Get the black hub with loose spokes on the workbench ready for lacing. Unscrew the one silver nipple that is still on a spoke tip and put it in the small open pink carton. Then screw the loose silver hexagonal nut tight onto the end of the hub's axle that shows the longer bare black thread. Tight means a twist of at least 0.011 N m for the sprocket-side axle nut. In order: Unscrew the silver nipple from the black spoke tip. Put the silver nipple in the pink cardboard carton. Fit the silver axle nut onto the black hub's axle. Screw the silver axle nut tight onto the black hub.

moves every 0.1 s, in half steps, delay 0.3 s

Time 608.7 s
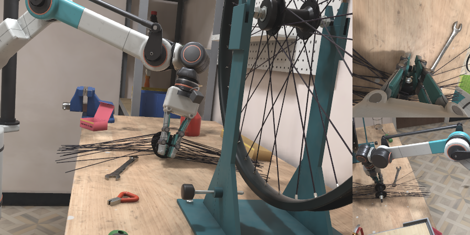C509 R499560490480595476403477488014e402472541

R498500500500500510509
hold
hold
R498498502502500490500
R496498501505500470500
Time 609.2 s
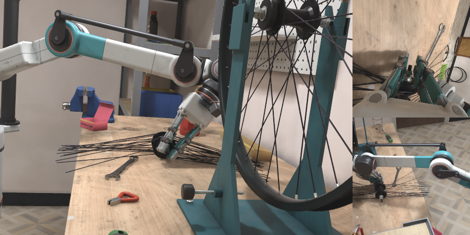C509 R500560490448581472418444490024e416495540

R492494498506500456500
R490492498505500450500
R494494499507500442500
R494496501509500434500
R490494498510500430500
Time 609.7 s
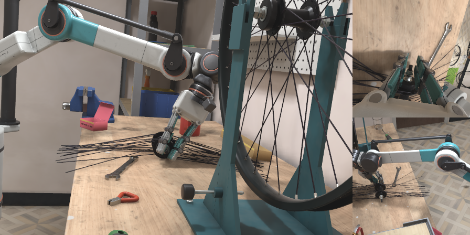C509 R500560490464590475409460489023e408479540

R490496498511500416500
R490500498513500398500
R488498497513500396500
R490498498513500407500
R494502499510500420500
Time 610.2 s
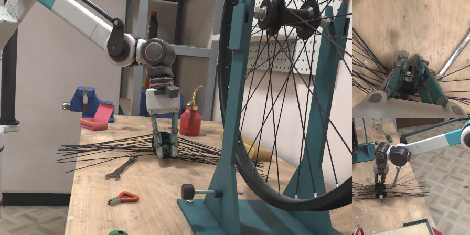C509 R499560490517597481402515488023e381451542

R495502497507500442500
R495500497504500464477
R496498499502500484500
hold
hold
